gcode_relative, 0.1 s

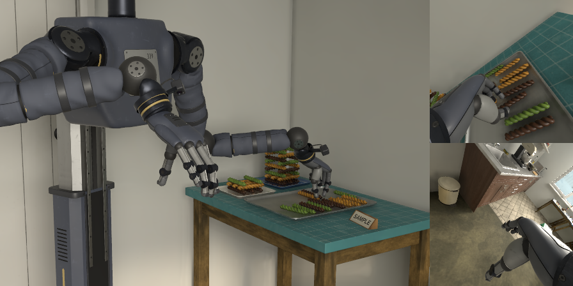R 490 -307 283, 0 0 -100, 100 0 0, 96, tips 15 -12 123, 21 106 124, 4 106 125, -13 107 122, -28 104 102. L 318 658 44, 0 0 -100, -28 -96 0, 10, tips 15 -29 125, 15 -65 126, 7 -43 74, -10 -41 66, -22 -39 60. Base. Camera 1151 -1181 541, -56 81 -16, 82 57 0

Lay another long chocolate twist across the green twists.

T2 G91 G1 X0.2 Y0.0 Z-3.5 A0.0 B0.0 C0.0 S10.7
